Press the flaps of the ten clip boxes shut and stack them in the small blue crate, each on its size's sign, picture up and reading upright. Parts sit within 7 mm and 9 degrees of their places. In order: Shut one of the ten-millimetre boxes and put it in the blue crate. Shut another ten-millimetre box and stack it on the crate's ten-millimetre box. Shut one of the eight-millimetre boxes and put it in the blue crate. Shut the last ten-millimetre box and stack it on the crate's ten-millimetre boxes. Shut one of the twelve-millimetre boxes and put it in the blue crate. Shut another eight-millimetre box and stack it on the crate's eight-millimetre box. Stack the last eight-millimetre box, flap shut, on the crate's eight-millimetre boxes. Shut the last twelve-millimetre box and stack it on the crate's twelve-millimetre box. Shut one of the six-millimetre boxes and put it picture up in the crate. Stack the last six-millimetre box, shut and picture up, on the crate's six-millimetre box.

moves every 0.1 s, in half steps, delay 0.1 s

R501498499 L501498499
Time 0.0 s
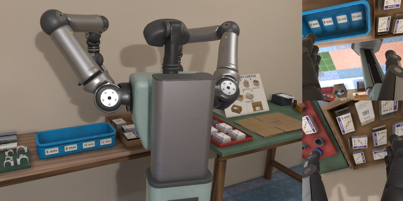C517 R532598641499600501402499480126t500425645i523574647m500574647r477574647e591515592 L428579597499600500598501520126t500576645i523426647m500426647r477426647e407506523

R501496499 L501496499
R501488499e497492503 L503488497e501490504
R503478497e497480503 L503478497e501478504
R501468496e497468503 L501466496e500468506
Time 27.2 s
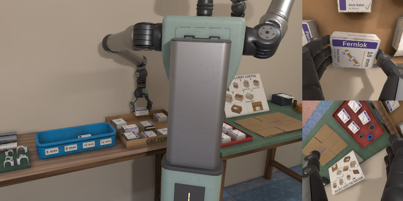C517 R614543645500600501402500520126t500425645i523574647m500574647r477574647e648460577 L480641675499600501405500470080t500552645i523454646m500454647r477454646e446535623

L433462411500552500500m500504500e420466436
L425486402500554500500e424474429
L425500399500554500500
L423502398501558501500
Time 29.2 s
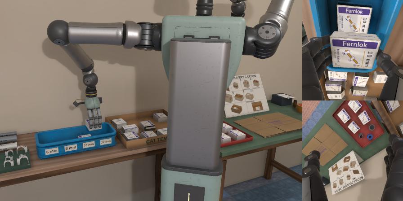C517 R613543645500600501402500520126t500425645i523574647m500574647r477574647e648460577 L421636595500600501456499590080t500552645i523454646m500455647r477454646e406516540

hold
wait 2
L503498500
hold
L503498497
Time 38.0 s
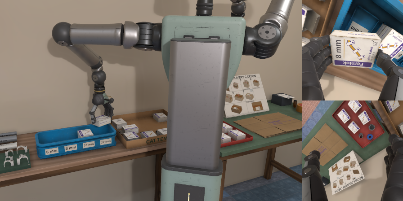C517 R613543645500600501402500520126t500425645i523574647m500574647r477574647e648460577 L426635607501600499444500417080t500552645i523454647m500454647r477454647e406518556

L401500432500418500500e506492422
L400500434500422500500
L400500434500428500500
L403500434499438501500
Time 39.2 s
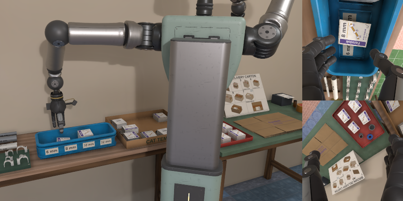C517 R613543645500600501402500520126t500425645i523574647m500574647r477574647e648460577 L383636577501600500544500410068t500544645i523459647m500459647r477459647e409516527

hold
L504504499499500501500t500504500i500496500m500496500r500496500
L507512498499502504500t500507500i500492500m500492500r500493500
L510520501499502507500t500510500i500490500m500490500r500490500
L511522503496502510500
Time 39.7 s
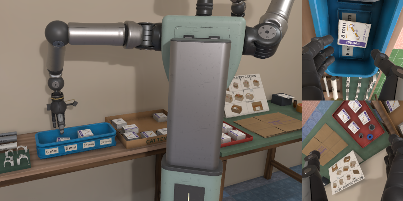C517 R613543645500600501402500520126t500425645i523574647m500574647r477574647e648460577 L383637577500600499543499410075t500547645i523454647m500454647r477454647e409516528

L511522503495504511500
L511522503495504511500
L511522500496504510500
L513522501496504510500
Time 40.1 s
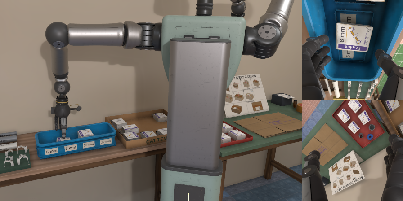C517 R613543645500600501402500520126t500425645i523574647m500574647r477574647e648460577 L385643578492600496541499409089t500554645i523447647m500447647r477447647e408518532

L508522500497502509500
L506524500
L501526499500500503500e497514517
L499530496t500498500e498516523
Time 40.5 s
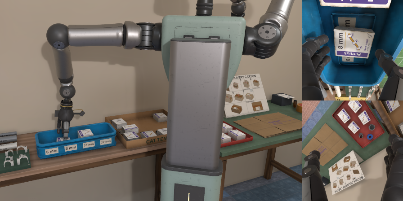C517 R613543645500600501402500520126t500425645i523574647m500574647r477574647e648460577 L387648578487599493539499408090t500555645i523447647m500447647r477447647e407519537

L499530496t500494500i500504500m500504500r500504500e498512523
L499526496r500507500e498510523
L497514497t500496500i500505500m500504500r500505500e499508516
L500504497i500505500m500505500r500505500e500508506
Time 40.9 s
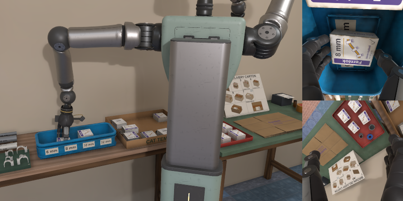C517 R613543645500600501402500520126t500425645i523574647m500574647r477574647e648460577 L386655578486599493539499408084t500551645i523449647m500449647r477449647e406522542

Lt500503500i500505500r500499500
Lt500502500i500500499m500499500r500500499
Lt500497500i500501500m500499500r500501500
Lt500493500i500503500m500502500r500504500
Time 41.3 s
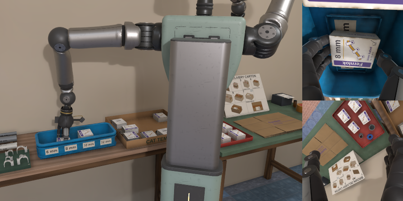C517 R613543645500600501402500520126t500425645i523574647m500574647r477574647e648460577 L386656578486599493539499408083t500553645i523452647m500452647r477451647e406523542

Lt500491500i500504500m500505500r500505500
Li500505500
L501496499t500491500i500507500m500506500r500506500
L500496497t500490500r500506500
L500496497
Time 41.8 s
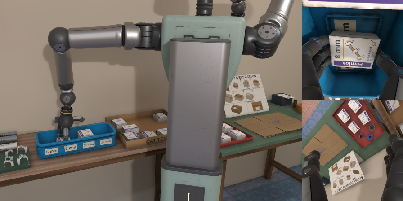C517 R613543645500600501402500520126t500425645i523574647m500574647r477574647e648460577 L386656578486599493539499408080t500551645i523453646m500453647r477453646e406523542

hold
hold
L500486497503498494500
L500476497505494486500
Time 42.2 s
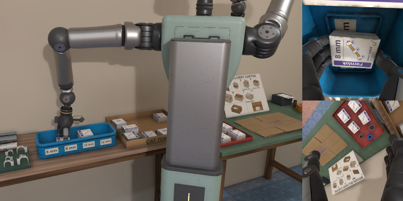C517 R613543645500600501402500520126t500425645i523574647m500574647r477574647e648460577 L386656578486599494539499408080t500551645i523453646m500453647r477453646e406523542

L500474497510492481500
L499476499510494481500
L499484496505496489500
L500494497501498496500t500491500i500505500m500504500
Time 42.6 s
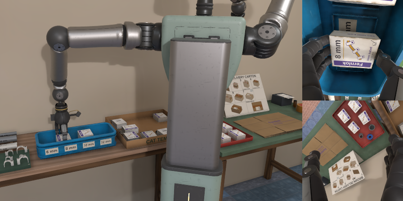C517 R613543645500600501402500520126t500425645i523574647m500574647r477574647e648460577 L386651578499600499544500410080t500551645i523453646m500453647r477453646e407521535

hold
hold
hold
L503498497
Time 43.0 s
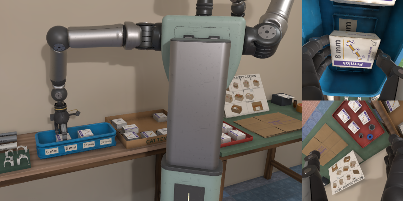C517 R613543645500600501402500520126t500425645i523574647m500574647r477574647e648460577 L386651578500600500544499410080t500551645i523453646m500453647r477453646e407521535

L503500497
L503500497
hold
hold
L511504503
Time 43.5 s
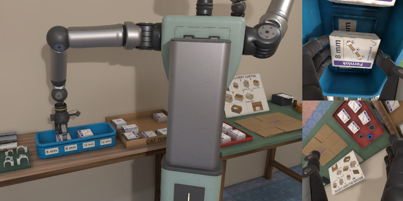C517 R613543645500600501402500520126t500425645i523574647m500574647r477574647e648460577 L386651578500600500544500410080t500551645i523453646m500453647r477453646e407521535

L523510508
L523518511
L519522510t500493500i500504500m500503500r500504500
L510520504t500498500i500501500m500501500r500501500
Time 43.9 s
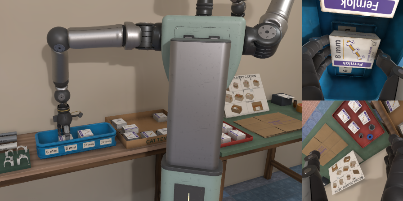C517 R613543645500600501402500520126t500425645i523574647m500574647r477574647e648460577 L389654580500600499544500410080t500551645i523453646m500453647r477453646e407523538

L504516499t500501500i500499500m500499500r500499500
hold
Lt500501500i500499500m500499500r500499500
Lt500501500i500499500m500498500r500499500
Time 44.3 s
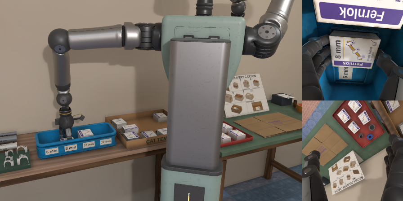C517 R613543645500600501402500520126t500425645i523574647m500574647r477574647e648460577 L390657581500600500544500410082t500552645i523452646m500452647r477452646e407524540

Lt500503500i500497500m500497500r500497500
L501498499
Lt500502500i500497500r500497500
Lt500499500
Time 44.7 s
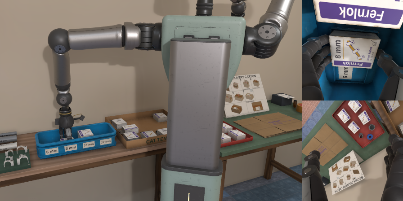C517 R613543645500600501402500520126t500425645i523574647m500574647r477574647e648460577 L390657580500600500544500410087t500555645i523449646m500449647r477449646e407524540

Lt500499500m500499500r500499500
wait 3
L503476497
L503450497501502499500
L504420496
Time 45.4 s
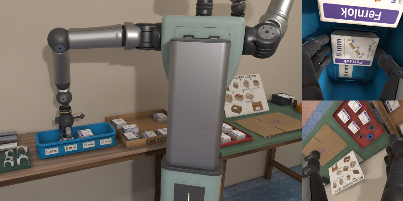C517 R613543645500600501402500520126t500425645i523574647m500574647r477574647e648460577 L390654581500600500544500410087t500554645i523449646m500449647r477449646e407523539

Re497502503 L508402500500506500500t500501500i500498500m500498500r500498500e510464449
L530420518499534501500t500504500i500495500m500495500r500495500e505472477
L554454536499566501500t500508500i500492500m500492500r500492500
L564482546500586500500t500511500i500490500m500489500r500490500
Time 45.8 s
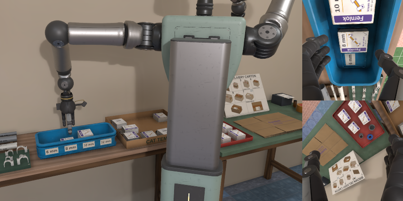C517 R614543645500600501402500521126t500425645i523574647m500574647r477574647e648460577 L395637583500600500527500404091t500555645i523446647m500446647r477446646e408516530

L563496544500594500500i500489500m500489500r500489500
L560500539499598501500t500508500
L556500532499598501500e494500544
L554500530500600500500e495506543
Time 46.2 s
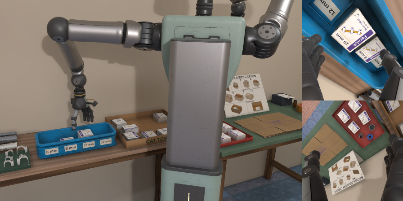C517 R613544645500600500402500520126t500425645i523574647m500574647r477574647e648460577 L407636593499600499456498410113t500565645i523434647m500434647r477434647e407513539

L549500530501598501500t500502500e496506541
L549500530501600501500e498506545
L546500530500600503500e498508540
L546500527500600503500
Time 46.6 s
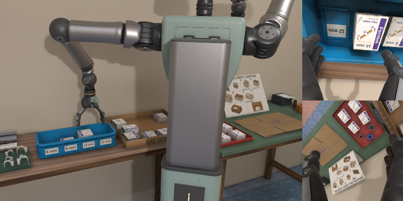C517 R613543645500600501402500520126t500425645i523574647m500574647r477574647e648460577 L418637601498600499406498465116t500568645i523434647m500434647r477434647e406514548

L544500529501598501500
L544500526501598501500
L544498526503600503500
L544498526504598501500
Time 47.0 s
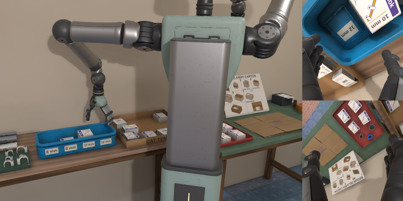C517 R613543645500600501402500520126t500425645i523574647m500574647r477574647e648460577 L427637608497600501408497538117t500568645i523434647m500434647r477434647e406516557

L546500527503600500500
L544500529501598501500
L544500529503598503500
L546498530504600501500
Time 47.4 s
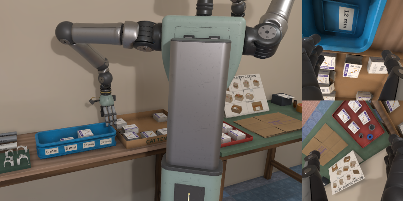C517 R613543645500600501402500520126t500425645i523574647m500574647r477574647e648460577 L437637615498600504459496591117t500568645i523434647m500434647r477434647e407518564

L547498529503600500500
L549500530503600500500
L550500534503598500500
L556500537503598500500
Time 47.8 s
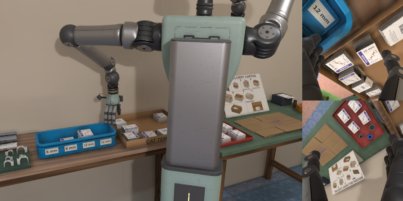C517 R613543645500600501402500520126t500425645i523574647m500574647r477574647e648460577 L447638622502600505534495594117t500568645i523434647m500434647r477434647e408521572

L559502540504596499500
L559510540503588497500e524524562
L553518534501576499500e529524565
L537528525503548500500e526524550
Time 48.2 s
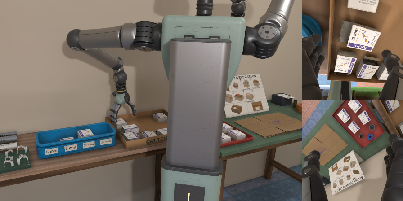C517 R613543645500600501402500520126t500425645i523574647m500574647r477574647e648460577 L459640632507600503586493550117t500568645i523434647m500434647r477434647e412527583

L519536507e519520532
L508522500
hold
L500498497500500500500
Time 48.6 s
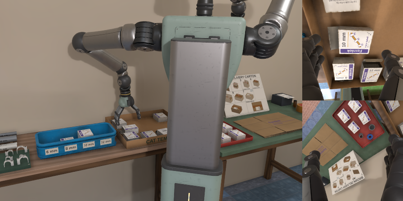C517 R613543645500600501402500520126t500425645i523574647m500574647r477574647e648460577 L463646635507600502592493538117t500568645i523434647m500434647r477434647e416531591

hold
hold
L501516496500498503500
L500536494501496504500
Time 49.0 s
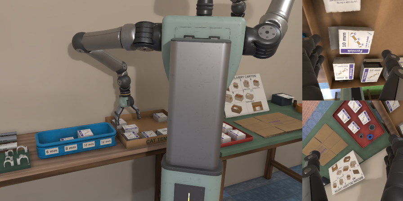C517 R613543645500600501402500520126t500425645i523574647m500574647r477574647e648460577 L463646635507600502592493538117t500568645i523434647m500434647r477434647e416531591

L500544494
L501546496
L503542497
L503534497t500498500i500502500m500501500r500502500
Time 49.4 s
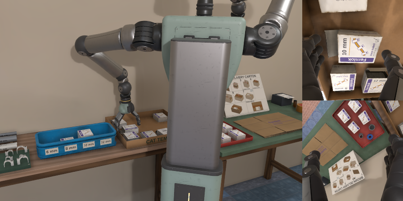C517 R613543645500600501402500520126t500425645i523574647m500574647r477574647e648460577 L463656634505600502592495539117t500568645i523434647m500434647r477434647e419535594

L504518499t500494500i500505500m500504500r500505500
Lt500491500i500509500m500508500r500508500
L504496499500500503500t500489500i500510500m500510500r500510500
L506494500497500506500t500498500i500511500m500511499r500512500
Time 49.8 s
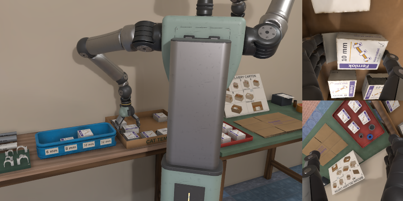C517 R613543645500600501402500520126t500425645i523574647m500574647r477574647e648460577 L463660634504600503592495539105t500562645i523440647m500439647r477439647e420537596

L507494501497500506500t500506500i500512500m500511500r500512500
L506494500497500506500i500512500m500511500r500512500
L506494500499500507500t500501500i500499500m500499500r500499500
L507494501499500507500t500491500i500499500m500501500r500500501
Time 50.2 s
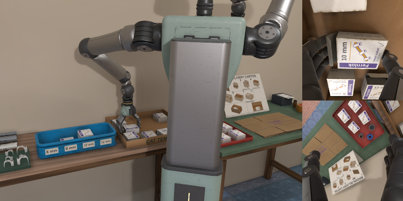C517 R613543645500600501402500520126t500425645i523574647m500574647r477574647e648460577 L464659635500600500592500539096t500566645i523453647m500452647r477453647e422538598

L508494500497500506500t500487501i500500501m500501500r500501500
L507496501497500506500t500486501i500506500m500506500r500506500
L507496501t500489500i500507500m500506500r500507500
L508496500t500491500i500506500m500506500r500507500
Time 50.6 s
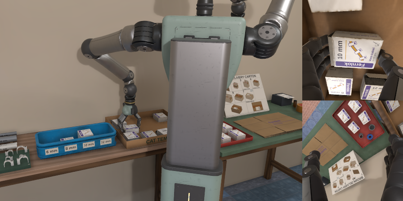C517 R613543645500600501402500520126t500425645i523574647m500574647r477574647e648460577 L465659635496600499592504539084t500555646i523453647m500453647r477453647e424539601

Lt500492500i500506500m500506500r500506500
Lt500492500m500506500r500506500
L500498497t500490500i500506500m500506500r500507500
Li500506500m500506500
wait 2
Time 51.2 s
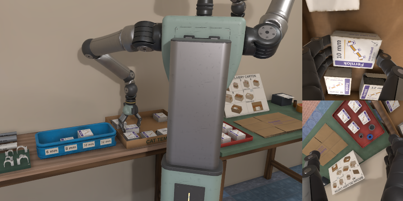C517 R613543645500600501402500520126t500425645i523574647m500574647r477574647e648460577 L466659635496600499592504539080t500553646i523456647m500455647r477455647e425539602

L501478499
L500456497500498500500t500491500r500506500
L499434499500482500500t500492500m500505500
L497422497500462500500r500505500
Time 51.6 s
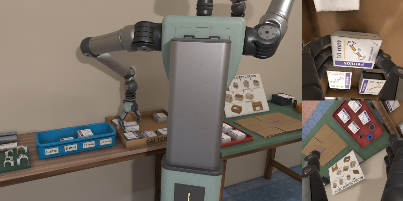C517 R613543645500600501402500520126t500425645i523574647m500574647r477574647e648460577 L466652635496600499591504541080t500553645i523456647m500456647r477456647e423537601

L490424490500436500500i500505500
L483438483499414499500
L474454478499404499500
L466470472497400500500
